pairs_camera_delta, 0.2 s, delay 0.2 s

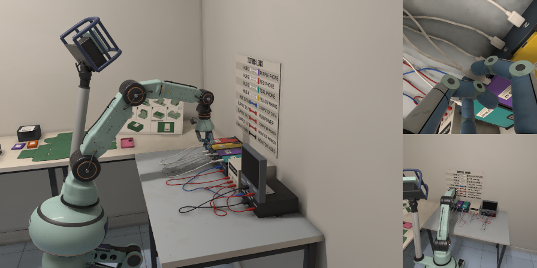R 18 65 1824, 2 95 31, 97 -9 23, 20, tips 0 28 102, 13 3 134, -13 3 133. Base. Camera 710, -2 -95 -30

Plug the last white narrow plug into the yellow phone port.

position x=-6 y=+3 z=+49 rotation rx=-0.2 ry=+1.1 rz=+0.7 grip=-15 thumb thumb_x=+0 thumb_y=+0 thumb_z=+0 index index_x=-11 index_y=-2 index_z=-7 middle middle_x=+11 middle_y=-1 middle_z=-6
